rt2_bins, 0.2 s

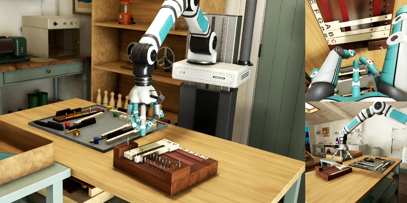R 714 41 924, 0 5 -100, 19 -98 -4, 18, tips 0 -16 145, 113 -36 129, 10 14 145, -11 14 145, -112 -36 130. Base. Camera 1815 628 1358, -86 -43 -26, -46 89 5

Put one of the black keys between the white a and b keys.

0 119 116 131 127 129 178 236 128 133 125 126 128 130 125 124 125 130 124 126 132 129 131 128 128 128
